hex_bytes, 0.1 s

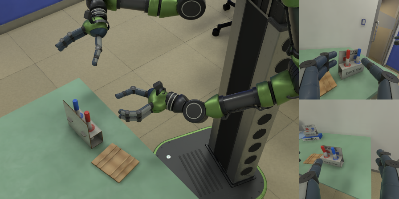R -243 848 998, -49 35 -79, -86 -4 52, 126, tips 0 -75 145, 12 74 147, -12 74 147. L -85 899 810, -98 0 -19, -19 0 98, 59, tips 0 39 146, 12 -37 146, -12 -37 146. Base. Camera 1047, 0 73 68, 100 0 0

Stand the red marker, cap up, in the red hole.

done
